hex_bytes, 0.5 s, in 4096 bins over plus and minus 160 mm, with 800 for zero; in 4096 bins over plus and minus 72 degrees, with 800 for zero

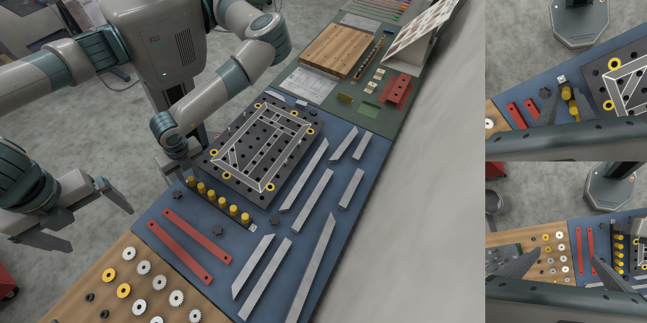R -328 496 146, 0 100 0, 80 0 60, 128. L -194 690 368, 0 100 1, 80 0 60, 38. Base. Camera 755, -2 85 53, 100 2 0

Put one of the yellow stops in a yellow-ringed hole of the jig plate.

8008008008008008000007F97FC866800800800B3A800800800
